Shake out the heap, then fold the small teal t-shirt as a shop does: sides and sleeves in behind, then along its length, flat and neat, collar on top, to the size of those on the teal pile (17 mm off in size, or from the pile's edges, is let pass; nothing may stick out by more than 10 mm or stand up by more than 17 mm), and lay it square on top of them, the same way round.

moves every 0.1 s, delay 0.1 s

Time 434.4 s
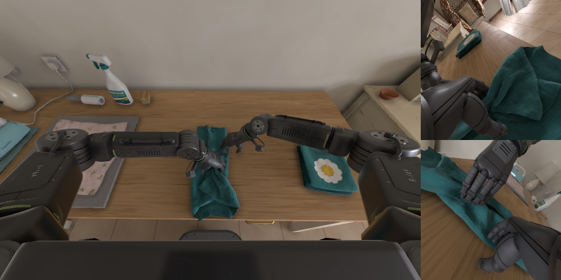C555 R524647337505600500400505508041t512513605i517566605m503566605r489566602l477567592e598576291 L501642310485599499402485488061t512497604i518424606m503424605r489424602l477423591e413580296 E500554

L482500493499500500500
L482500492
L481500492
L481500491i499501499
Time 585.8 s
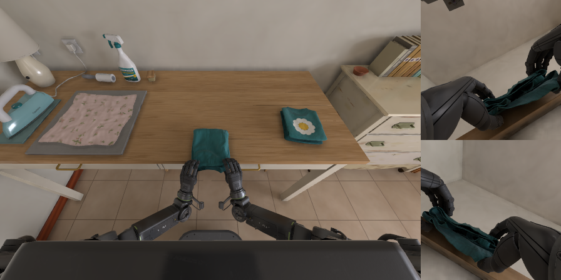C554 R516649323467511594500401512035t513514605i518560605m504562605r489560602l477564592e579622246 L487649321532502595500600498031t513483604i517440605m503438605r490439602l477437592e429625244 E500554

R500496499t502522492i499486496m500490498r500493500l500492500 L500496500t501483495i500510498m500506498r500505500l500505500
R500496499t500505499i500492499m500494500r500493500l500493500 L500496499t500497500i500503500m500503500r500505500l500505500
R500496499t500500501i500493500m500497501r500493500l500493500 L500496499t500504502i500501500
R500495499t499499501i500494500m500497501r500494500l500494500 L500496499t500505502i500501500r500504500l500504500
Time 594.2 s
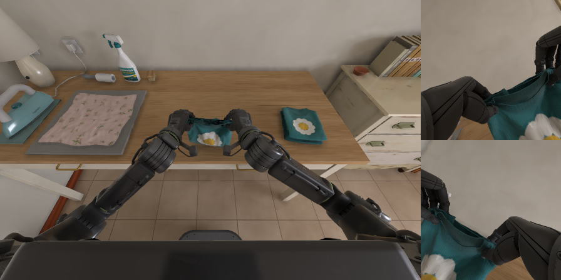C554 R516599339467576555500441581003t513527605i518543606m505542606r489539602l477540592e594608265 L485599339532576557501559420000t513465603i517452606m502453605r489459602l477458592e414616258 E500554

R499485501491500500500 L499484501490500500500
R499485500491500500500 L500485501491500500500
R500485500492500500500 L501484500491501500500e502487525
R500485499492500500500 L504484499492502500500e484469534
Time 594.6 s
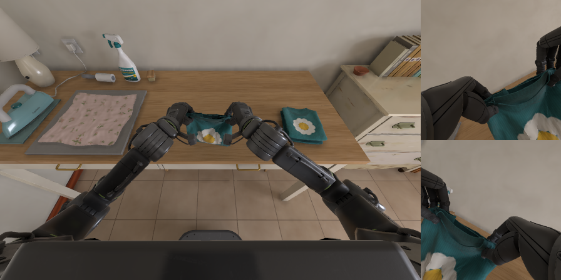C554 R515594340467582547500450587003t513527605i518543606m505542606r489539602l477540592e593605272 L485594340532582548502550413000t513465603i517452606m502453605r489459602l477458592e415612266 E500554

R499486499493499500500e499485520 L501485499492501500500e465447541
R496486499493499500500e512465528 L499487499493500500500e459435541
R498488499494500500500e526444533 L495489500493499500500e464435534
R501489500494500500500e526442528 L496489500493499500500e475445525
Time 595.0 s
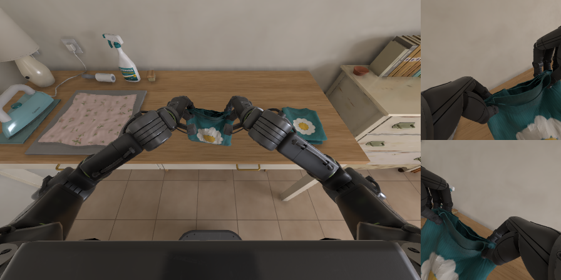C555 R514590339467586540499457590003t513527605i518543606m505542606r489539602l477540592e593600278 L485590339533585540500543410000t513465603i517452606m502453605r489459602l477458592e408599278 E500554

R504491500494501500500e518454520 L497490500493500500500e484457519
R503491500494500500500e510467514 L499490500494500500500e490467514
R501492499495500500500e506474511 L500491499495500500500e494474510
R500494499e503482507 Le496483507
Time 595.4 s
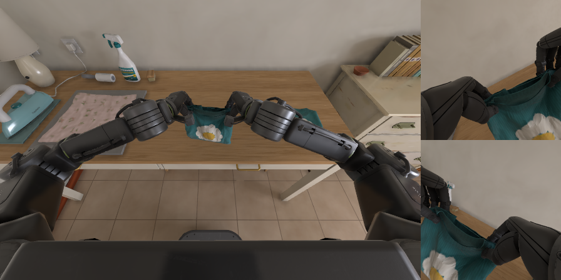C555 R515587339467588534499463593003t513527605i518543606m505542606r489539602l477540592e599584286 L485587340532588534501536407000t513465603i517452606m502453605r489459602l477458592e401583285 E500554

L500496499
R500498499
L500499499
hold
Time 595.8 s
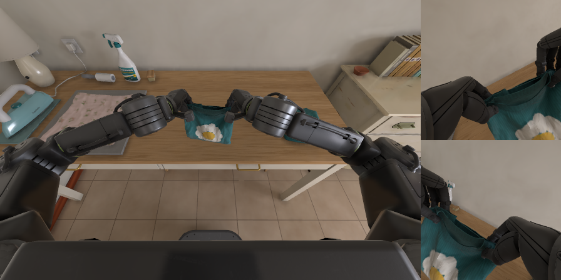C555 R515586339467589533499465594003t513527605i518543606m505542606r489539602l477540592e601579288 L485586340532589533501534406000t513465603i517452606m502453605r489459602l477458592e400579287 E500554

hold
hold
hold
hold
hold
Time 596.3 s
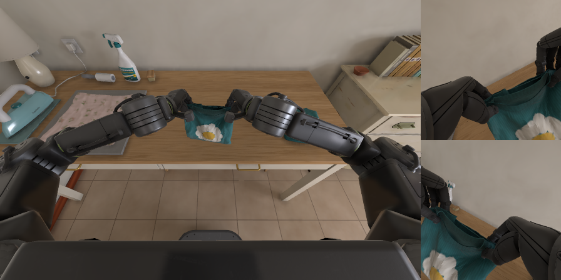C555 R515586339467589533499465594003t513527605i518543606m505542606r489539602l477540592e601579288 L485586340532589533501534406000t513465603i517452606m502453605r489459602l477458592e400579287 E500554

B501496499
B502488499
B504478498
B505468496
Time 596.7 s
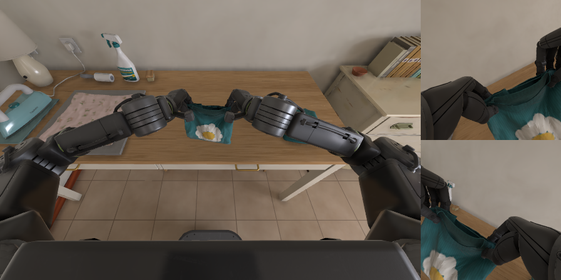C554 R515586340468589533499465594003t513527605i518543606m505542606r489539602l477540592e601579288 L485586340533589533501534406000t513465603i517452606m502453605r489459602l477458592e400579287 E500554

B507459494
B508451494
B509445494
B509439493
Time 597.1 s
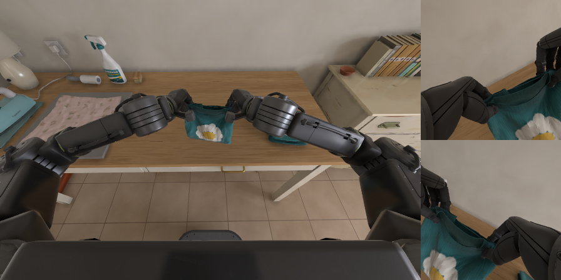C554 R516586340467589533499465594003t513527605i518543606m505542606r489539602l477540592e601579288 L485586340532589533501534406000t513465603i517452606m502453605r489459602l477458592e401579288 E500554

B510435492
B511432492
B512430491
B512430491
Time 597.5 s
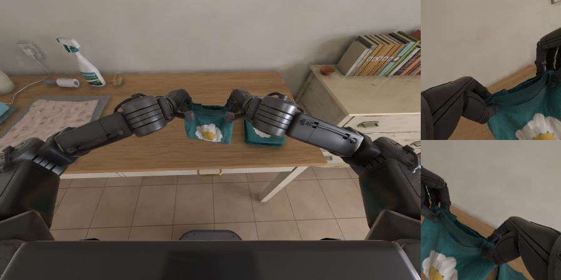C554 R515586340467589533499465594003t513527605i518543606m505542606r489539602l477540592e597579287 L485586340532589533501534406000t513466603i517452606m502453605r489459602l477458592e396579286 E500554

B511431492
B510433492
B510437492
B510443493
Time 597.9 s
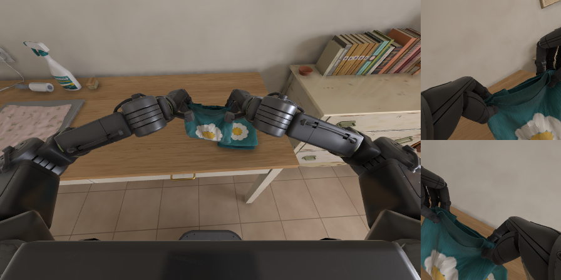C555 R515586339467589533499465594003t513527605i518543606m505542606r489539602l477540592e597579287 L484586339532589533501534406000t514466603i517452606m502453605r489459602l477458592e396579286 E500554

B509449494
B507456495
B505465496
B504474497
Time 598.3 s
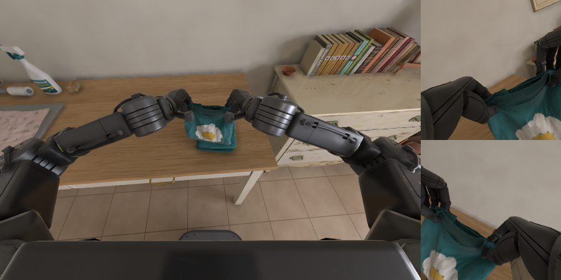C555 R515586339467589533499465594003t513527605i518543606m505542606r489539602l477540592e598579287 L484586339532589533501534406000t514466603i517452606m502453605r489459602l477458592e397579286 E500554

B503484498
B501493499
hold
hold
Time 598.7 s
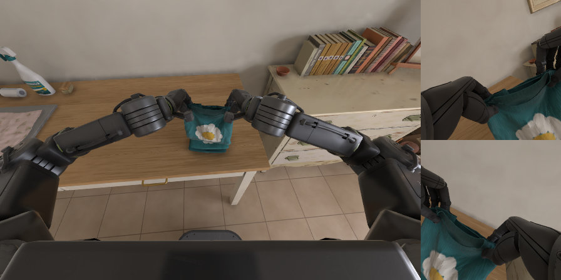C555 R515586339467589533499465594003t513527605i518543606m505542606r489539602l477540592e599579288 L484586339532589533501534406000t514466603i517452606m502453605r489459602l477458592e399579287 E500554

hold
hold
hold
hold
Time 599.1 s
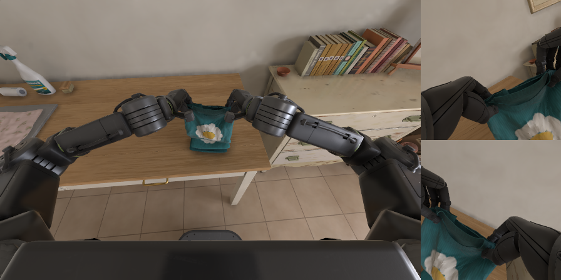C555 R515586339467589533499465594003t513527605i518543606m505542606r489539602l477540592e601579288 L485586340532589533501534406000t514466603i517452606m502453605r489459602l477458592e400579287 E500554

hold
hold
hold
hold
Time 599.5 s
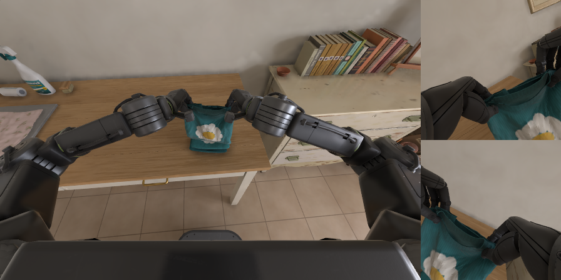C555 R515586339467589533499465594003t513527605i518543606m505542606r489539602l477540592e601579288 L485586340532589533501534406000t514466603i517452606m502453605r489459602l477458592e400579287 E500554

hold
hold
hold
hold
hold
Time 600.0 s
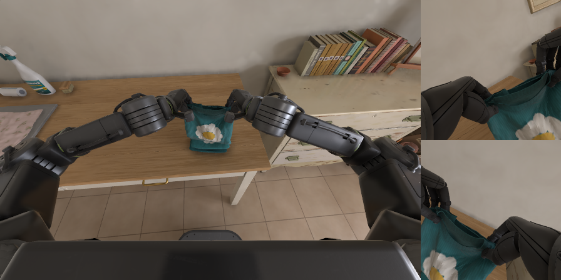C555 R515586339467589533499465594003t513527605i518543606m505542606r489539602l477540592e601579288 L485586340532589533501534406000t514466603i517452606m502453605r489459602l477458592e400579287 E500554

hold
hold
hold
hold
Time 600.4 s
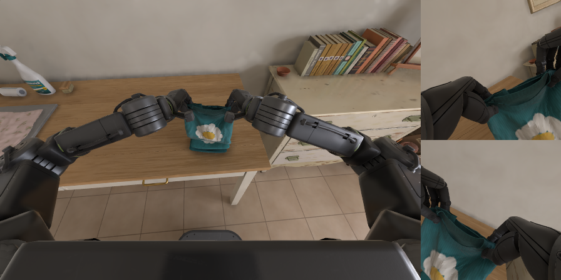C555 R515586339467589533499465594003t513527605i518543606m505542606r489539602l477540592e601579288 L485586340532589533501534406000t514466603i517452606m502453605r489459602l477458592e400579287 E500554

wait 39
R500501500 L500501499
R501504501e503495500 L501504500e499496501
R502506502499499500500e505493499 L501506501499499500500e499494502
R502508503e506491499 L502508501e499493503
R502509503498499500500 L502509501e500495502
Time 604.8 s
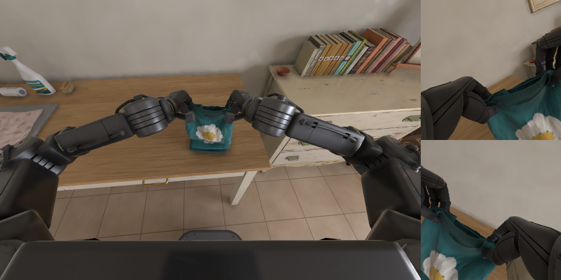C555 R515587340467589532499465594003t513527605i518543606m505542606r489539602l477540592e601578288 L485587340532589532502534406000t514466603i517452606m502453605r489459602l477458592e400578287 E500554

R502510504498499500500 L502511502499499500500e500496502
R502511504498498500500 L502511503499499500500e501495503
R502512505498498500500 L502511503498499500500e502497503
R503512505498499500500 L502511503498498500500e503499503
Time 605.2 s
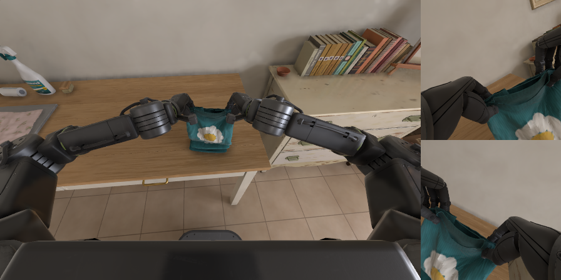C555 R516590342467589530497467594003t513527605i518543606m505542606r489539602l477540592e603577287 L485591341532589532502533406000t514466603i517452606m502453605r489459602l477458592e400576288 E500554

R502511505497499500500 L502511503497499500500
R502510505497499500500 L501510503497499500500
R501509504497499500500 L501510503497499500500
R501508504 L501508503498499500500
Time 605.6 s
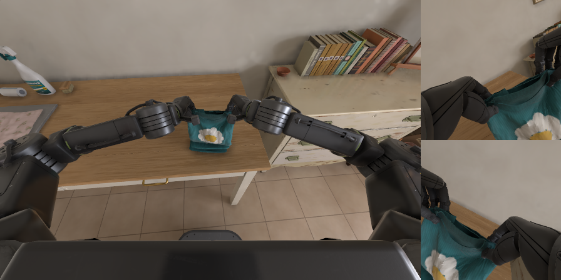C555 R517595344466590527496470595003t513527605i518543606m505542606r489539602l477540592e603578286 L486595342531590529504530405000t514466603i517452606m502453605r489459602l477458592e400576289 E500554

R501507503498499500500 L501506502
hold
L500502500
hold
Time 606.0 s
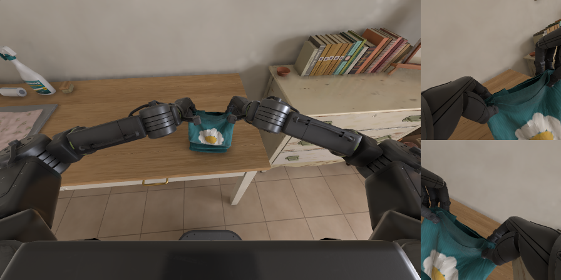C555 R517597345466591524495472596003t513527605i518543606m505542606r489539602l477540592e603578285 L486597343531591528505528404000t513466603i517452606m502453605r489459602l477458592e401577289 E500554

hold
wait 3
R500498498501500500500 L499498497
R499497496 L499497495501499500500
R499497494502500500500 L498496493
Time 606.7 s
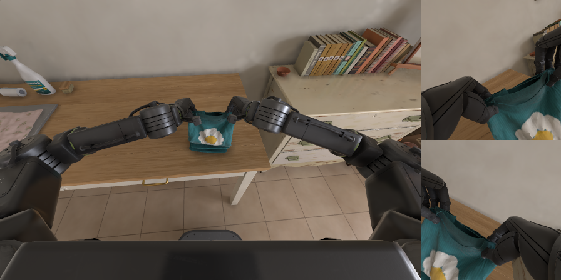C555 R517597345466591524495472596003t513527605i518543606m505542606r489539602l477540592e603579285 L486597343531591528505528404000t513466603i517452606m502453605r489459602l477458592e401578289 E500554

R498497493503500500500 L498496491502499500500
R498497492503500500500 L498496490503499500500
R498497491503500500500 L499497489503499500500
R499498490503499500500 L499498489
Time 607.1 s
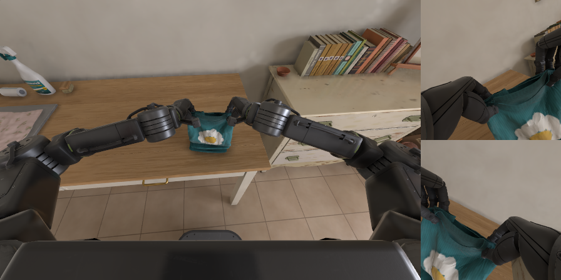C555 R516596343466590527495469595003t513527605i518543606m505542606r489539602l477540592e604579285 L486596341531590531506530405000t513466603i517452606m502453605r489459602l477458592e400578288 E500554

R499499489 L499499488502499500500e497497499
R499500489502499500500 L499500489e496491501
R499500489 L500500489e495483504
R499501490 L500500491501500500500e496481505
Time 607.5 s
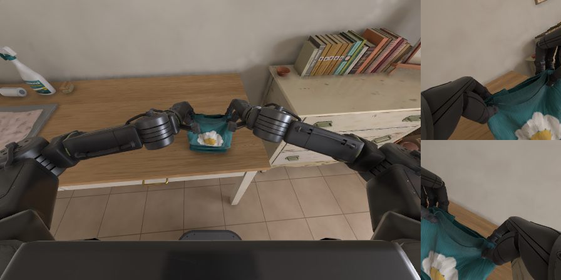C555 R516596340466589529494467594003t513527605i518543606m505542606r489539602l477540592e604580284 L485596338530589533507533406000t513466603i517452606m502453605r489459602l477458592e400577288 E500554

R500501492 L500501492e496483504
Le498488503
R500500497
hold
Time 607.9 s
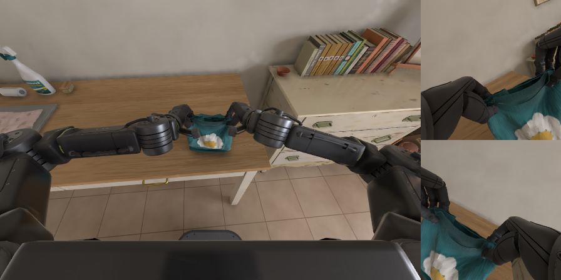C555 R516596338465589530494466594003t513527605i518543606m505542606r489539602l477540592e605580283 L485596336530589534507534406000t513465603i517452606m502453605r489459602l477458592e398572289 E500554

R500499499501500500500
R500499499
hold
hold
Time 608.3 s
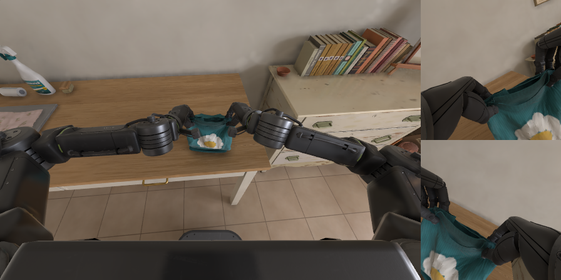C555 R516596338465589530494466594003t513527605i518543606m505542606r489539602l477540592e605581283 L485596335530589534507533406000t513465603i517452606m502453605r489459602l477458592e398571289 E500554

hold
R500502500499499500500 L499501500
R500504501 L499504501
R500506502498499499500 L499506502499500500500
R500506503497500499500 L500506503
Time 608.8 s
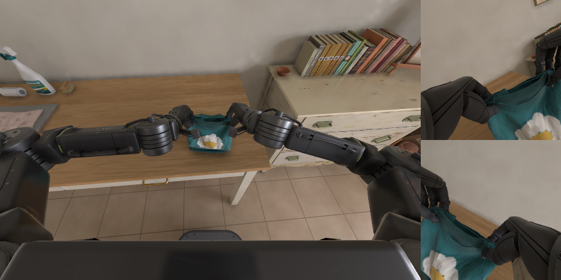C555 R516597338465589530493466594003t513527605i518543606m505542606r489539602l477540592e605581283 L485597336530589534507533406000t513465603i517452606m502453605r489459602l477458592e398571289 E500554

R500505504497500499500 L500505505498500500500
R500504506496500500500 L500504506497500500500
R500503508496500500500 L499503509496501500500
R499503509496501500500 L499502510495501500500
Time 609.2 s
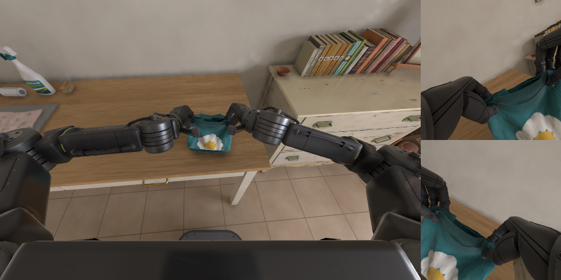C555 R516599340466590526493470595003t513527605i518543606m505542606r489539602l477540592e604581283 L485599338530590531507531405000t513466603i517452606m502453605r489459602l477458592e398572289 E500554

R499502511495501500500 L499502512495501500500
R499502512495501500500 L500502514495501500500
R500502514495501499500 L500502515495501500500
R500502515495501499500 L500503516495501500500
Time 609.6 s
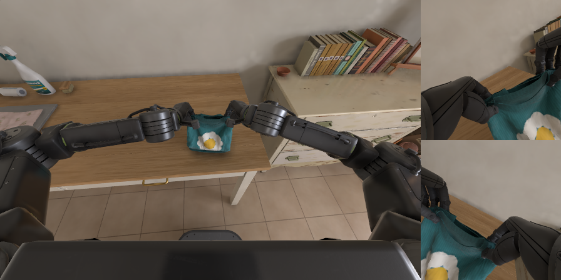C555 R516600343466591522494474596003t513527605i518543606m505542606r489539602l477540592e603580285 L485600341531591526506526404000t513466603i517452606m502453605r489459602l477458592e399571290 E500554

R500503515494501499500 L500503515495501499500
R500504514494501500500e494494509 L499504515494500499500
R500505514494501500500 L499504515494500499500e504495505
R500506514494501500500 L499505515494500500500e505495506
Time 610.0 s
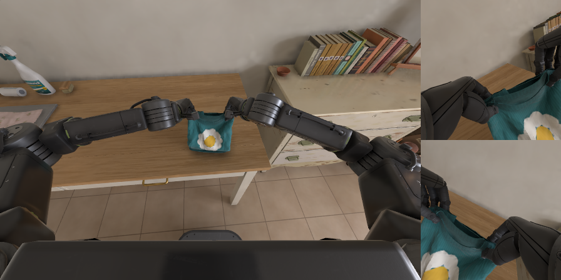C555 R516602349467593516495482598003t513527605i518543606m505542606r489539602l477540592e600579288 L485602347531593519505519402000t513466603i517452606m502453605r489459602l477458592e400570291 E500554

R500507514494501500500 L500506515494501500500e506496506
R500507513494501500500 L500507514494501500500e507498506
R500508513494501500500 L500507514494501499500e508499506
R500508513494501499500 L500508514494501499500e507498506
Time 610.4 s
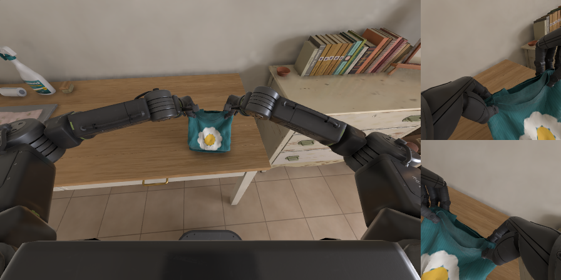C555 R516605353467594509496489599003t513527605i518543606m505542606r489539602l477540592e598578290 L485604352532594512504512401000t513466603i517452606m502453605r489459602l477458592e402569293 E500554

R501508512494501499500 L500508514495501500500e508500506
R500508512494501500500 L500508513495501500500e508500506
R501508511495501500500 L500508512495501500500
R500508510495500500500 L500508511495501500500
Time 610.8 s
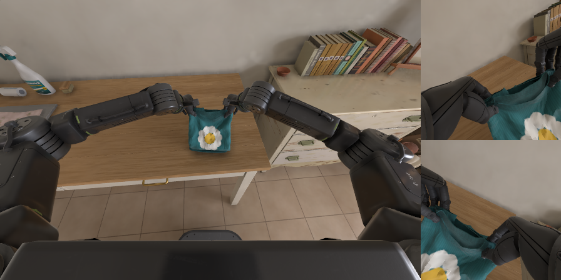C555 R516608358468595503497496600003t512527605i518543606m505542606r489539602l477540592e595578292 L485607357532595506503505400000t513466603i517452606m502453605r489459602l477458592e404569294 E500554

R500507509495500500500 L500508510495500500500
R500507509495501500500 L500507510495500500500
R500507508496501500500 L500507509495500500500
R500507508496501499500 L500507508496501500500
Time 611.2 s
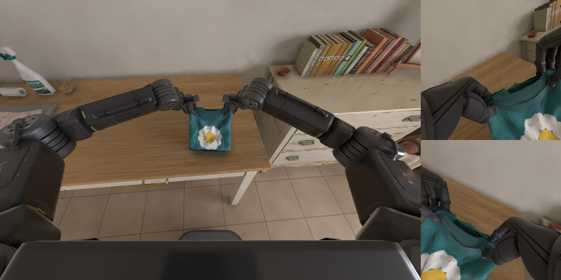C555 R516610361468595498497502600003t512527605i518543606m505542606r489539602l477540592e593578294 L485610361532595500503499400000t513466603i517452606m502453605r489459602l477458592e406569296 E500554

R500507507496501499500 L500507507497501500500
R500506506 L499506506497501500500
R500506505497500500500 L500505506497500500500
R500505504497500500500 L500504504497500500500
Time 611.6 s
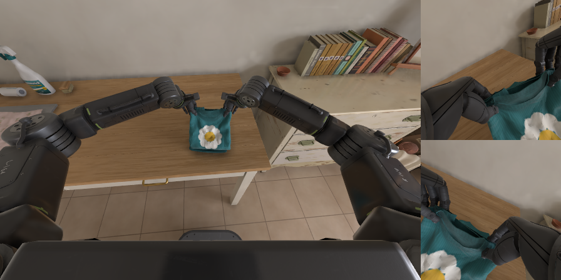C555 R516613364468595494498506600003t512527605i518543606m505542606r489539602l477540592e590578296 L485613363532595495501495400000t513466603i517452606m502453605r489459602l477458592e409569297 E500554

L500503503
hold
hold
hold
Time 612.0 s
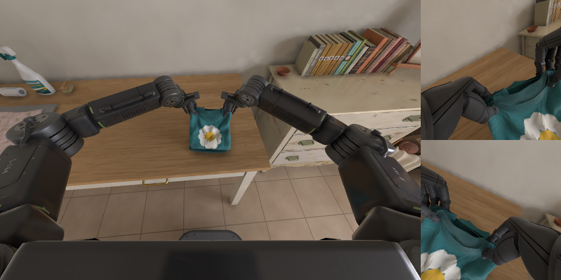C555 R516614365468594492498508600003t512527605i518543606m505542606r489539602l477540592e589578296 L485614364532594493501492400000t513466603i517452606m502453605r489459602l477458592e410569298 E500554

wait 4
R500501500 L500500500499500500500
R501502502499500500500 L500502502498500500500
R501504504497501500500 L500504504497500500500
R501505506 L501505506497501500500
R500506507496501500500 L501506507497501500500
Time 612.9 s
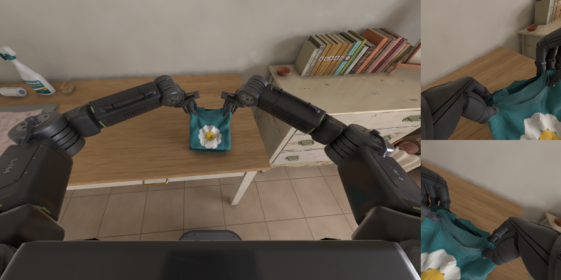C555 R516615365468594491498509600003t512527605i518543606m505542606r489539602l477540592e588578297 L485614365532594492501491400000t513466603i517452606m502453605r489459602l477458592e411569299 E500554

R500507508496500500500 L500507507496501500500
R500508508495500500500 L500508507496500499500
R500508508495500500500 L500508508495500499500
R501509509495501500500 L500509509495500500500
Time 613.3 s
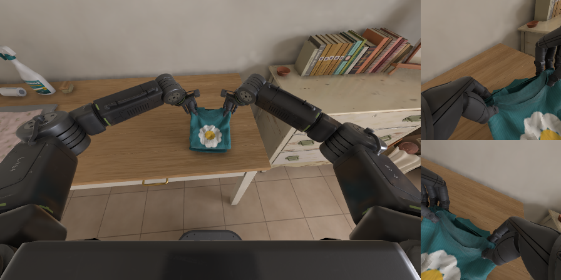C555 R516617368468594487499513599003t512527605i518543606m505542606r489539602l477540592e586578298 L485617367532594488501487401000t514466603i517452606m502453605r489459602l477458592e413570300 E500554

R501509509495501500500 L500509510495500500500
R501510509495501500500 L500510510495500500500
R501510509495501500500 L500510510494500500500
R500510509495501500500 L500510509494501500500
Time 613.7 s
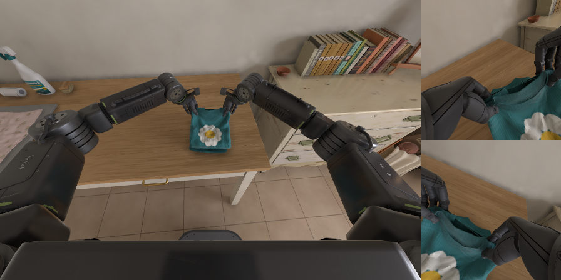C555 R516620371468593481500519598003t512527605i518543606m505542606r489539602l477540592e582578300 L485620370533593482500481402000t513466603i517452606m502453605r489459602l477458592e417571301 E500554

R500509509494501500500 L500510509495501500500
R500509508495500500500 L500509508495500500500
R500509507495500500500 L500509508495500500500
R500508506495500500500 L500508507495500500500
